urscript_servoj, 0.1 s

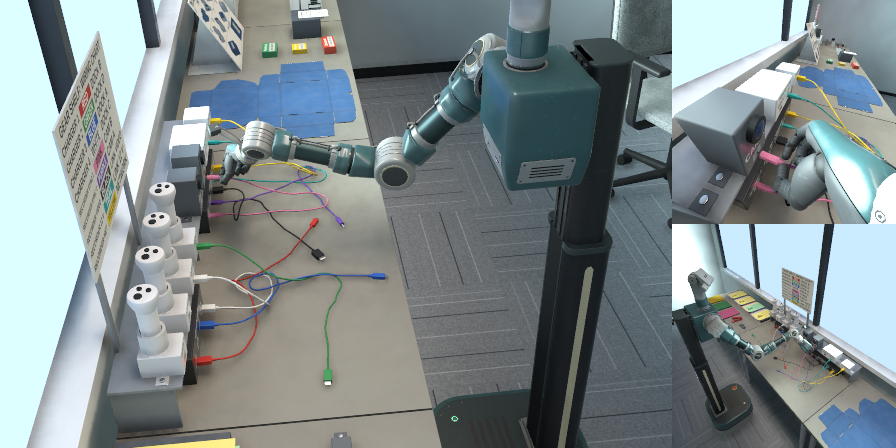R joints 33 14 4 71 -25 -74 93, 677 -412 122, 50 -1 -86, -2 -100 1, 0, tips 18 36 106, 19 58 108, 7 43 74, -10 40 66, -21 39 59. Torso joints 734. Base. Camera 497 1341 1168, -5 -82 -57, -99 9 -5
servoj([0.5743, 0.2526, 0.0698, 1.2421, -0.4313, -1.2851, 1.6237])
rq_move(255)
set_thumb([0.018, 0.036, 0.106])
set_index([0.019, 0.058, 0.108])
set_middle([0.007, 0.043, 0.074])
set_ring([-0.010, 0.040, 0.066])
set_little([-0.021, 0.039, 0.059])
set_torso([0.734])
set_base([0.000, 0.000, 0.0000])

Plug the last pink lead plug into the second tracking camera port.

servoj([0.5776, 0.2515, 0.0687, 1.2373, -0.4330, -1.2845, 1.6250])
set_thumb([0.018, 0.037, 0.106])
set_index([0.020, 0.053, 0.108])
set_middle([0.007, 0.043, 0.075])
set_base([0.000, 0.000, 0.0001])
